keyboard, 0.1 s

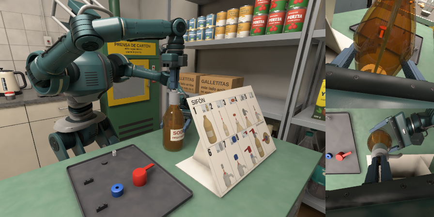R 47 105 659, 0 100 1, 64 -1 77, 7. L 47 284 654, -40 25 -88, -91 1 41, 92. Base. Camera 382, 0 29 96, 100 -1 0

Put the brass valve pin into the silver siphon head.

R> z17 L> x10
